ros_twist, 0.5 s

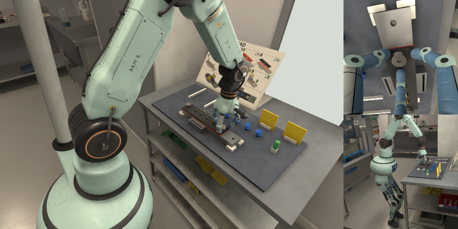R 430 -55 71, 0 0 -100, -78 63 0, 41, tips 0 -29 147, 25 14 147, -25 14 147. Base. Camera -92 -391 597, 48 62 -62, 78 -62 -2

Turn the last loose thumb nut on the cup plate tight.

twist: {linear: {x: -0.001, y: -0.001, z: 0.000}, angular: {x: 0.00, y: 0.00, z: 0.44}}
gripper: {position: 0.025}
thumb: {thumb_x: 0.000, thumb_y: 0.020, thumb_z: 0.000}
index: {index_x: -0.016, index_y: -0.008, index_z: 0.000}
middle: {middle_x: 0.015, middle_y: -0.008, middle_z: 0.000}
cmd_vel: {linear: {x: 0.000, y: 0.000}, angular: {z: 0.000}}
